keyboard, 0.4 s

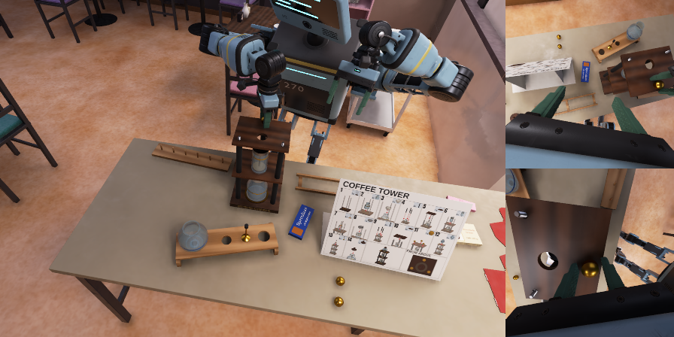R 73 636 804, 0 100 1, -19 -1 98, 42. L 310 522 747, -23 90 -36, -83 1 55, 87. Base. Camera 993, 4 74 67, 100 -5 0

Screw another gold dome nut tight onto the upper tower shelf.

R> a2 r19 w2
